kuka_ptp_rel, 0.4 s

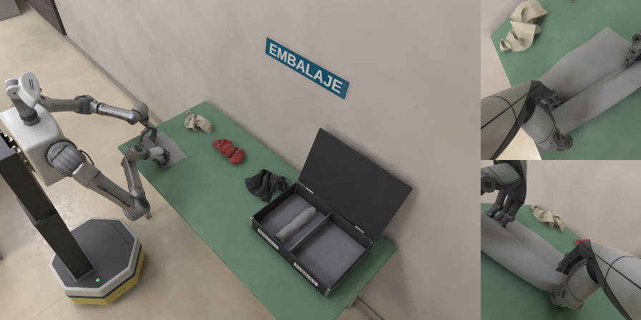R joints 21 30 -61 111 -16 -78 76, 560 -108 27, 22 -1 -97, 97 -6 22, 32, tips 14 22 135, 24 70 136, 6 71 135, -11 68 131. L joints 46 29 -58 96 49 -91 61, 577 85 37, -52 4 -85, -85 6 52, 54, tips 13 -16 134, 25 -86 136, 7 -87 136, -12 -87 132. Torso joints 792. Base. Camera -89 -1423 1603, 47 47 -75, 73 -69 2

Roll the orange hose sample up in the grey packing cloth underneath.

R: PTP_REL {A1 3.75, A2 -0.15, A3 2.53, A4 0.63, A5 13.30, A6 -5.00, A7 -3.90}
R: GRIP(17.9)
L: PTP_REL {A1 -1.98, A2 2.04, A3 -2.33, A4 5.30, A5 -8.23, A6 3.48, A7 3.78}
L: GRIP(55.7)
